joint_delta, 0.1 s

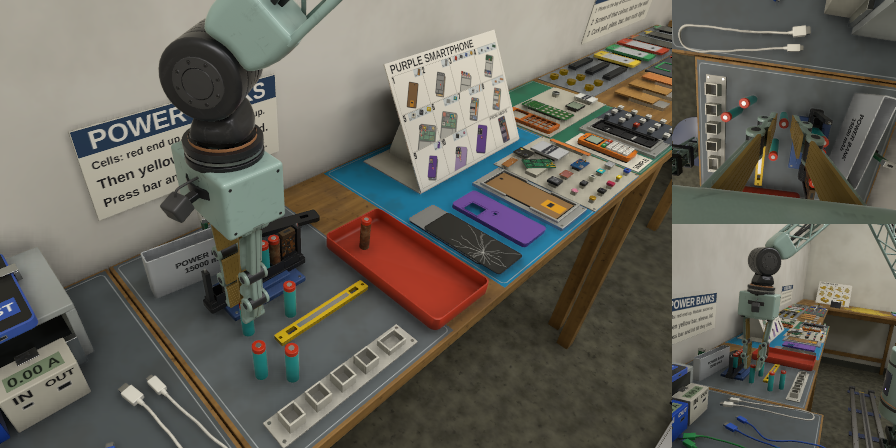R joints -38 43 91 0 46 129, 695 526 76, 0 0 -100, 100 -1 0, 29. Torso joints 155. Camera 249 767 597, 58 -54 -61, -67 -74 3

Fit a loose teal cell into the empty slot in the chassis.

R500500500500500500471
